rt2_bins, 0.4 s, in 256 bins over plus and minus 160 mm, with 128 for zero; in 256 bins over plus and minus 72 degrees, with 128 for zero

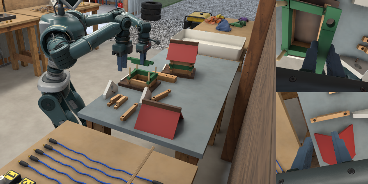R 371 -362 281, 0 0 -100, 48 88 0, 35. L 498 -43 186, 1 1 -100, -51 -86 -1, 17. Base. Camera 364 -1481 736, 7 88 -47, 100 -6 4

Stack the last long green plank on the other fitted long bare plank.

0 128 128 128 128 128 128 175 127 129 98 128 128 128 255 128 128 128
